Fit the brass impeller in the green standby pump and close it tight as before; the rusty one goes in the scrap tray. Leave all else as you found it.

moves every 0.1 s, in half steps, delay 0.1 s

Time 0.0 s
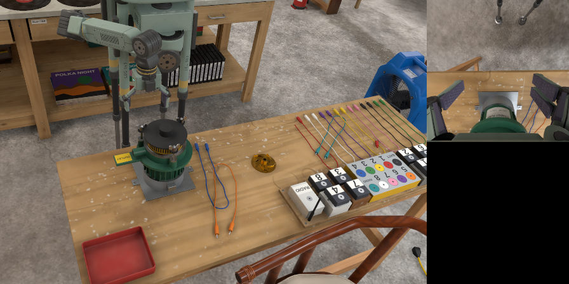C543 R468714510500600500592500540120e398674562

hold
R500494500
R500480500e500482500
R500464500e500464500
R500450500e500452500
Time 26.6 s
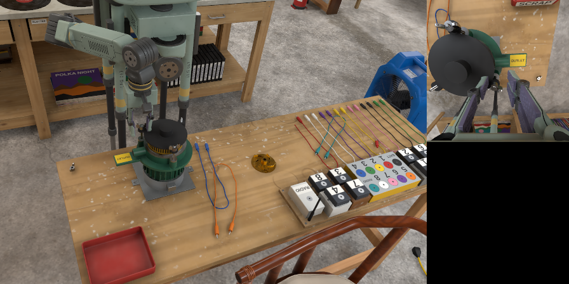C543 R469694466499600499407499462038e402657523

R454498515502494499500
R452500486502494499500
R459500466500492500500
R483500451500492500500
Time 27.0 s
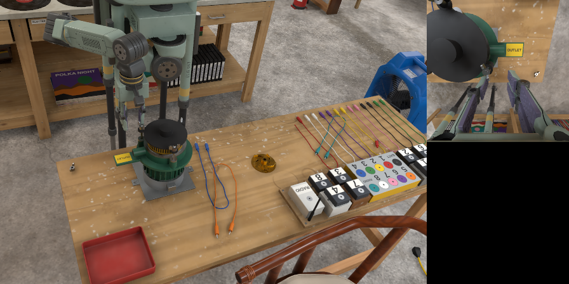C543 R460694468500600500409500458038e399661527

R512500446500494500500
R536500459499494503500
R548500480498494501500
R550500509498494501500
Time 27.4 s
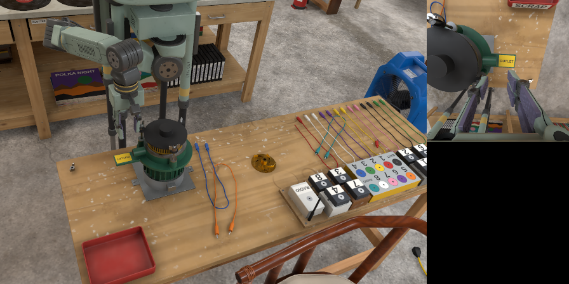C543 R463694459500600501411500453038e402660518

R542500531498494501500
R517500545500492500500
R494498547499500498500
R494500528499544498500
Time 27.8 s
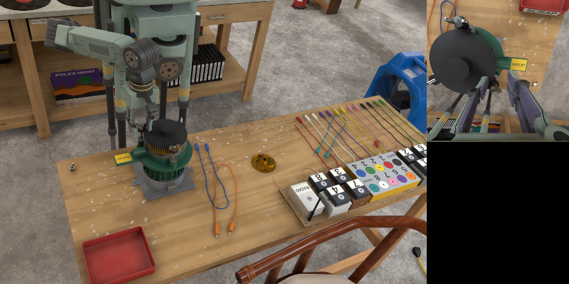C543 R469694465499600500414499449038e402659520

R507502508502590499471e506472517
R511502496503618501500e509486495
R505502496502618499500e504498494
R499500498500580500500e499500498
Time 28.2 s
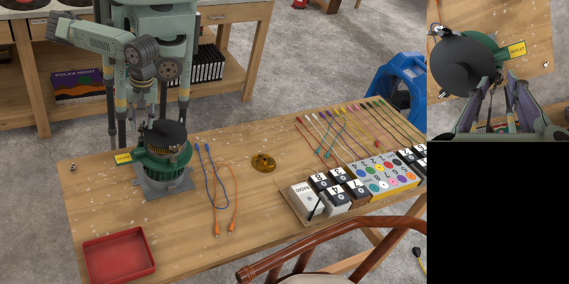C543 R470694467499600500400499510029e403656522

R500500500500534500500
hold
R500500500500500500500
hold
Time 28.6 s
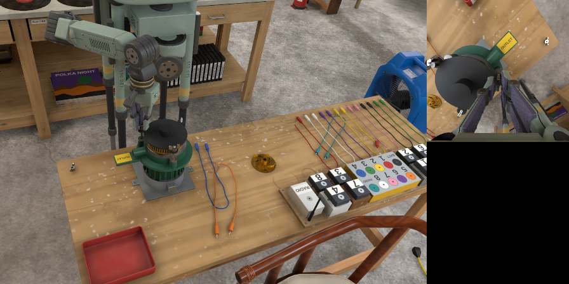C543 R470694467500600500406500534013e403656522

R500498500
R500496500
R500496500
hold
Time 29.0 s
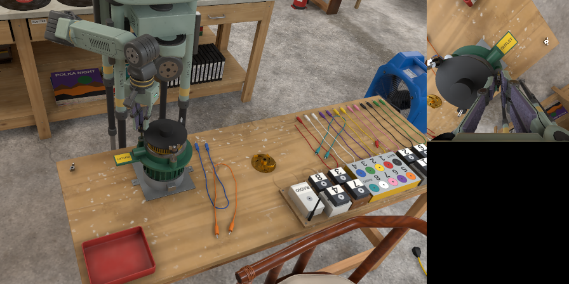C543 R470694467500600500406500534012e403655522

hold
R500476500e503504490
R494456500500502500500e503502492
R463470503500508500500
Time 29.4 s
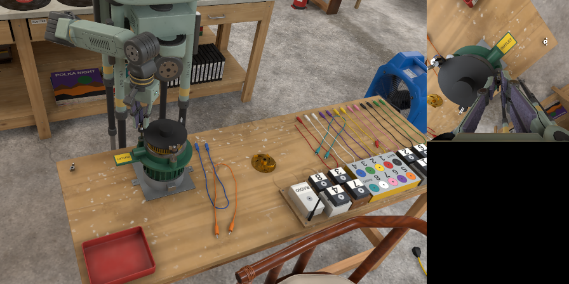C543 R470689467500600500406500534012e403656521

R427504504500516500500
R403546505500522500500e462536570
R397572505500522500500e464540580
R395586506501522502500e474522589
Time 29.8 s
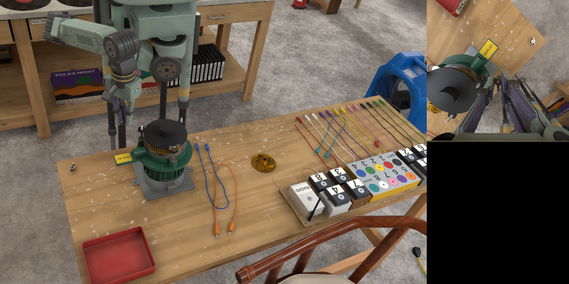C543 R452696468500600500412500547012e397662534

R398586507501522502500e482518586
R402594507501524502500e482532571
R415604507498522501500e483550556
R433616504498522501500e481572539
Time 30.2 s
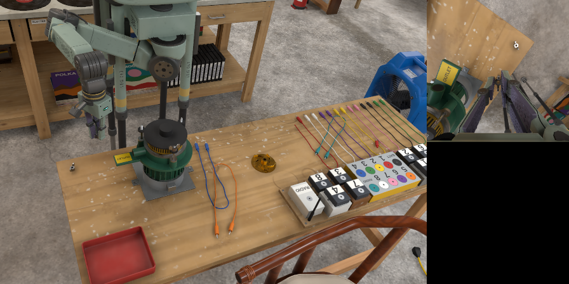C543 R432716469500600501420500560012e393669549

R454620503498522501500e480610516
R475616501501518502500e482626505
R491598499501512502500
R500572500
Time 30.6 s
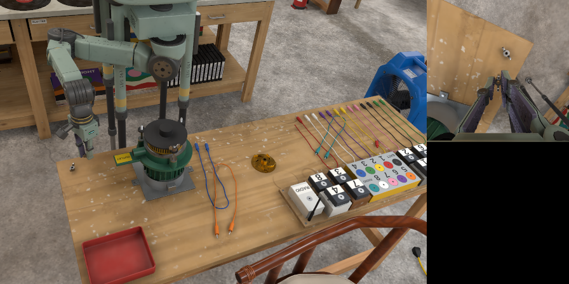C543 R425739469500600501428500570012e390690551

R502546499e500568500
R500522500e502562495
R502510499500500500525
R500504500
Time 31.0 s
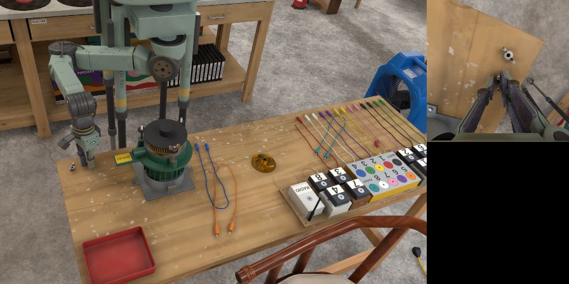C543 R426745469500600500429500570013e390699551

hold
hold
hold
hold
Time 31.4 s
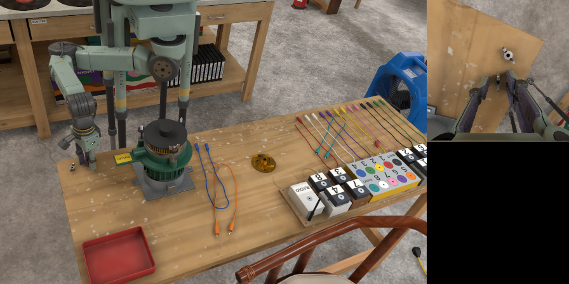C543 R426745469500600500429500570037e390699551

hold
hold
R499472498e497466503
R499440498
R500406500e500404504
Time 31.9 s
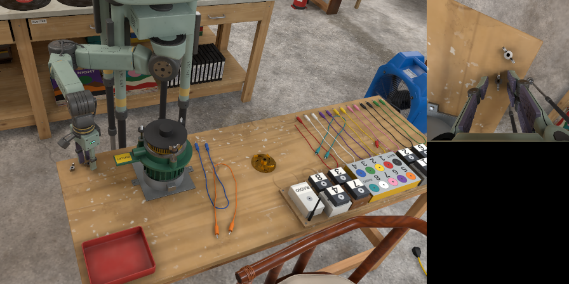C543 R425739469500600500429500570038e390694550

R506394500499502498500e507390502
R513382495e517372500
R524378491e524382489
R542386486
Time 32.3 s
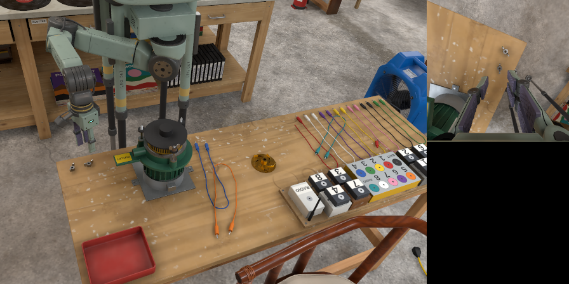C543 R427719469500600500430500571038e391676551

R559390482
R577404477
R592418471e524460422
R601440468500502500500e522486402
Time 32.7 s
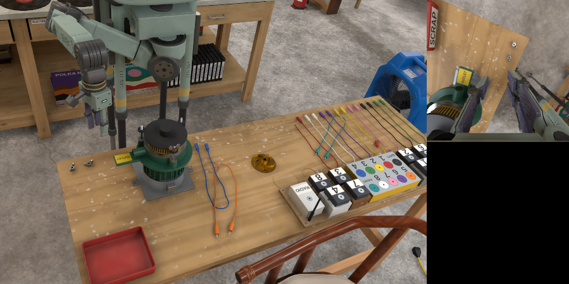C543 R443696464500600500430500571038e398657539

R611452464e529492391
R615464465e537494390
R619472465e547492388
R621476463e555498387
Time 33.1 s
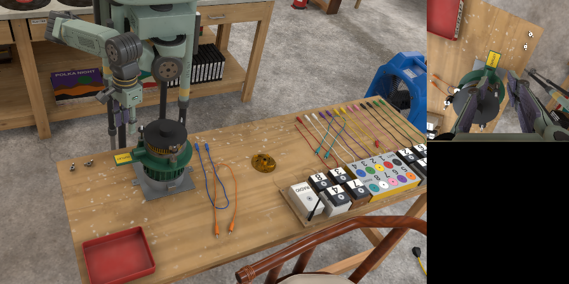C543 R466688457500600500430500572038e405655517

R621478463e566490393
R619484463500502500500e575480409
R611496466e572486419
R581528476e546510440
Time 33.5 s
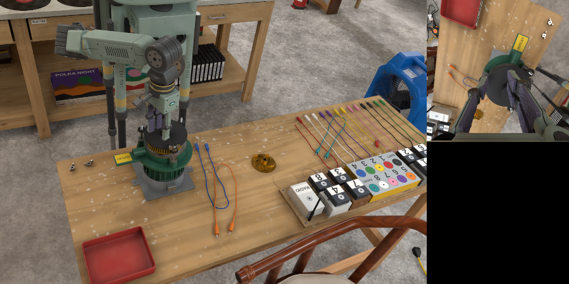C543 R488684450499600500431499572038e416653501

R542556486
R511558496
R502540499499500498472
R498520501
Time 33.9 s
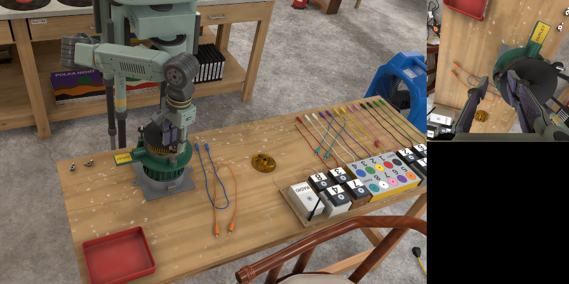C543 R496694448500600500431500572037e421656492

hold
R498502501
hold
hold
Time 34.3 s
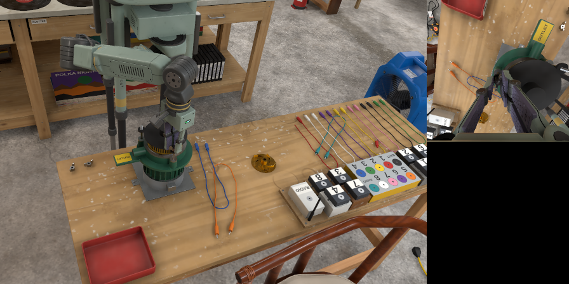C543 R496695448500600500431500572013e421657493

hold
hold
R500500500500500500497
R500500500500500500497
R500500500500500500497
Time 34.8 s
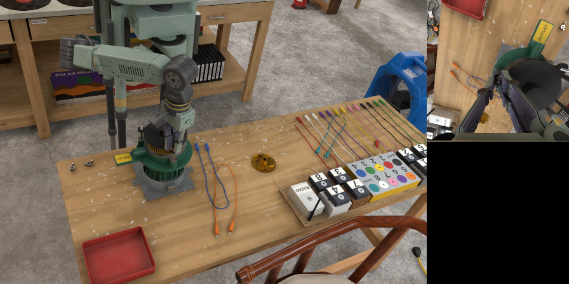C543 R496695448500600500431500572012e421657493

R500500500500500500497
R500500500500500500497
R502500499500500500497
R502500499500498500497
R500500500500498500497
R500500500500500500497
R500500500500500500497
R500500500500492500497
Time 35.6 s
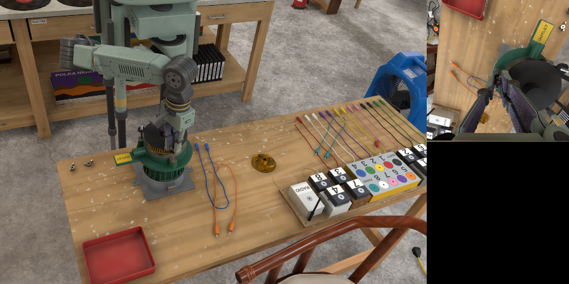C543 R496695448500600500431500572012e421657493

R502500499500450500497
R502500499500406500497e501524487
R500500500500380500497e500520489
R500500500500382500525e500500500
